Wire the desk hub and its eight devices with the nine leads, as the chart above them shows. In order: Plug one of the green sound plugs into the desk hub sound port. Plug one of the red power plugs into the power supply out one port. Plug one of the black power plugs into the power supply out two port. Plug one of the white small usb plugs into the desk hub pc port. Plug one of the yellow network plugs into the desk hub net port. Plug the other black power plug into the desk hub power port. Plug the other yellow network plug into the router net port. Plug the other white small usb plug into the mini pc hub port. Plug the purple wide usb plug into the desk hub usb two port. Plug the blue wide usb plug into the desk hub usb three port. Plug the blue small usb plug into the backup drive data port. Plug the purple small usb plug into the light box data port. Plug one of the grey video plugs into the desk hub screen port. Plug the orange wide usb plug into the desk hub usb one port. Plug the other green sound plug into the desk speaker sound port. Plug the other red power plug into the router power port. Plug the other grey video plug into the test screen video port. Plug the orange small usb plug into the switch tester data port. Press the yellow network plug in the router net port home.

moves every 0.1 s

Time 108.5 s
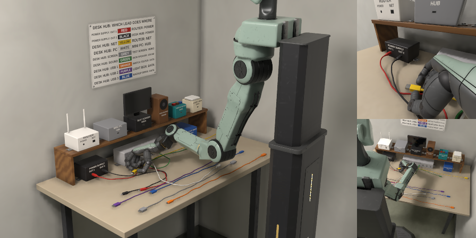C519 R444752782469583454412493548009t523536629i524576630m508552589r487548580e540702728

Rt500504500i500496500
Rt499505500i500495500
Ri500495500
Ri501495500
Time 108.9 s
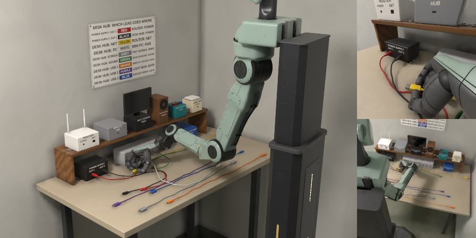C519 R444752782469583454412493548004t522539629i524573631m508552589r487548580e540702728

Ri500501500
Rt500499500
Rt500502498i500496498r500500499
Rt501505497i501492497m500500497r500500496
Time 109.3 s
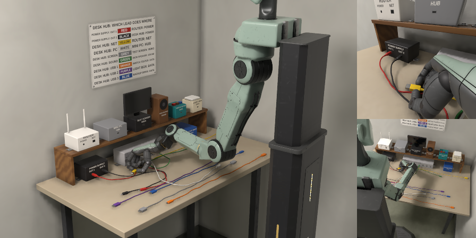C519 R444752782469583454412493548004t522539629i524572630m508552589r487548580e540702728

Rt501507497i502491497m500500496
Rm500500496r500500496
R500500500500503501500i501493497m500500496r500500497
R499500501500507501500t501507497m500500496r500500497
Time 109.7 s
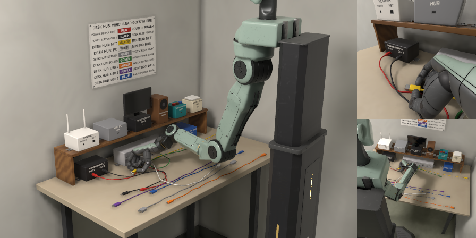C519 R444752782467583454413493549002t522540628i525569630m508552584r487549575e541702727

R498500501500511500500i501493497m500500496r500500497
R498500501500515500500m500500496r500501497
R498500501500517500500m500500496r500501497
R497500501500517500500t501508497i501492496m500500497r500501497
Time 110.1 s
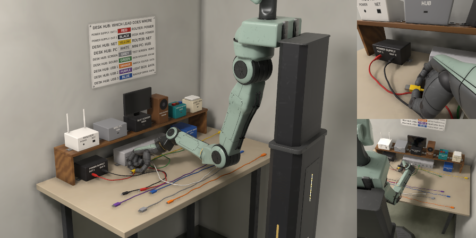C519 R443752783459583462425493566001t522540628i525569631m508552579r487549571e544705720

R497500501500517500500m500501497r500501497
R498500501500517500500
R498501501501516500500
R497501501501516500500m500501499r499502499
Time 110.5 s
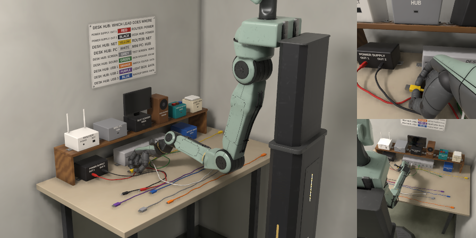C519 R441752784451583474445493583002t522540628i524569631m508553576r487550568e548707713

R497500501500517500500
R497501501500517500500
R497501501501517500500
R497501500501517500500
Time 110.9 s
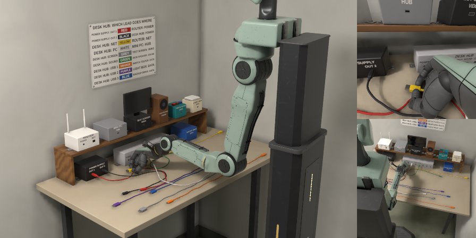C519 R440752785445583487468493594002t522540628i524569631m508554575r486552567e549708709

R498501500500515500500
R498501500500512500500
R499501501500507500500
hold
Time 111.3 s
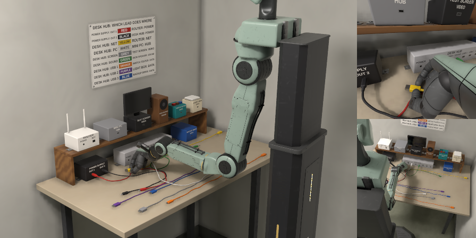C519 R439752786444582497485493599002t522540628i524569631m508554575r486552567e549708707

hold
R499501500500501499500
R496501500500505499500
R492501499500510500500
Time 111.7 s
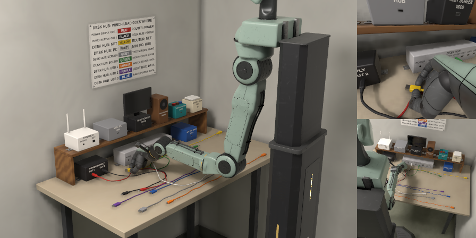C519 R439752786444583499489493599002t522540628i524569631m508554575r486552567e548708707

R489501499500514500500
R488501499500515500500
R489501499501514500500
R491501500501511500500
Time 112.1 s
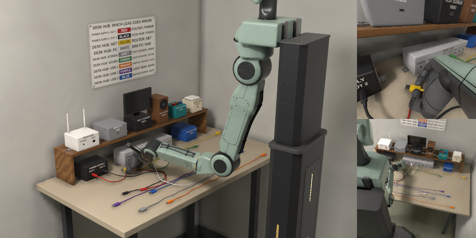C519 R435752786445583510507493600002t522540628i524569631m508554575r486552567e542707708

R495500500500506500500
hold
hold
R500495500t501510496i502490495m500500501r500499501
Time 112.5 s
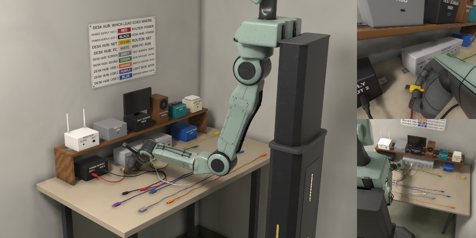C519 R433752786446583514515493599002t522540628i524569631m508554575r486552567e540706708

R501489499t502517492i503484491m500499502
R503486499t503522489i504480488
R505488499i503479487m501500500
R504493500t503522488m500501499r500500499
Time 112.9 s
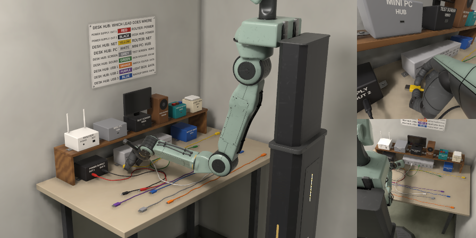C519 R435747786446583514515493599001t521541629i526569631m508553577r486551568e541707708

hold
R500500500
hold
R501499500500501500500
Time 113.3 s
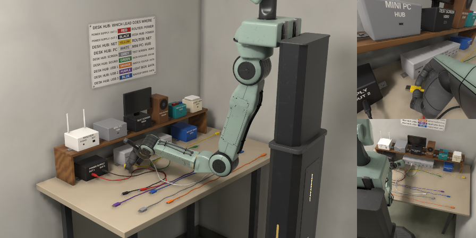C519 R435746786446583514515493599001t520541629i524569632m508554576r486551567e541707707

R505497503500505500500
R509494505500510500500
R513492506500514500500
R516491508500516500500
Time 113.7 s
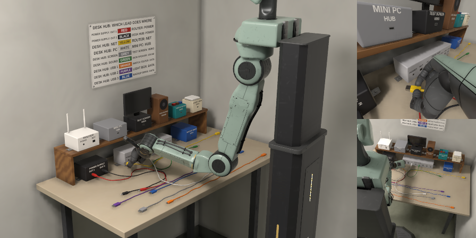C519 R439744788448583521528493596001t520541629i524569632m508554576r486551567e540707707

R516492509500517500500
R516493509500517500500
R516495509500517500500
R517497509499518499500
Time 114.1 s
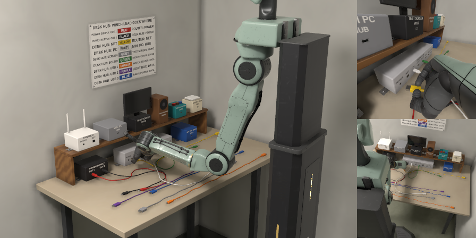C519 R447741793454582534552493585001t520541629i524569632m508554576r486551567e537706708

R516499510499518499500
R514501511500517500500
R508506514500515500500
R500510516500512499500
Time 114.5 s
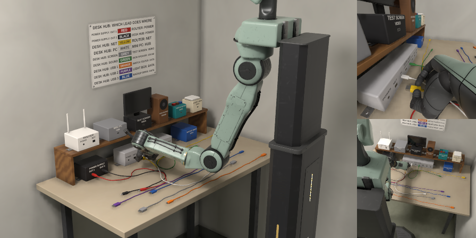C519 R453742798464582544571494570001t520541629i524569632m508554576r486551567e531703712

R493513516500507499500
R489512513
R493507507
hold
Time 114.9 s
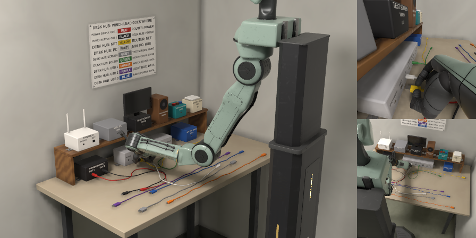C519 R449747804468583546576493565001t520541629i524569632m508554576r486551567e524700716

hold
hold
hold
hold
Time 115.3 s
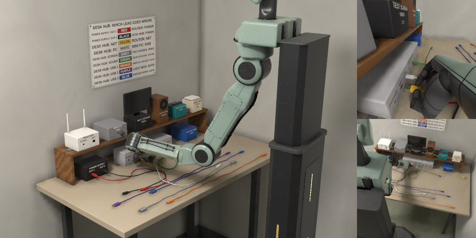C519 R449747804467583546576494565001t520541629i524569632m508554576r486551567e524700716

R499500500
R497499502
R496499504500501500500
R496499505
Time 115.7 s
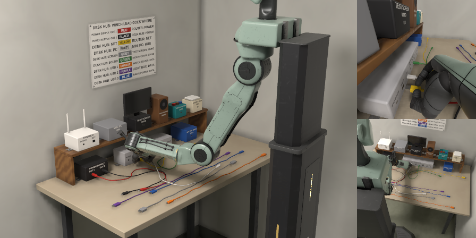C519 R448746805468583546576494565001t520541629i524569632m508554576r486551567e522699717

R497500504
R498500502t505522487i505478485
R498499501
R497499502
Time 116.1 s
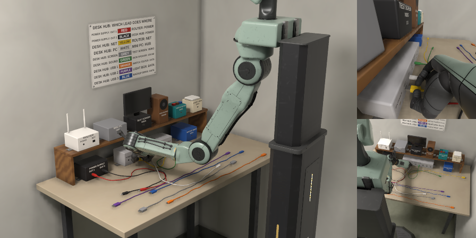C519 R447746806468583546576494564001t520541629i524569632m508554576r486551567e521698718

R497500502500501500500
hold
R497500501
R497500502500501500500
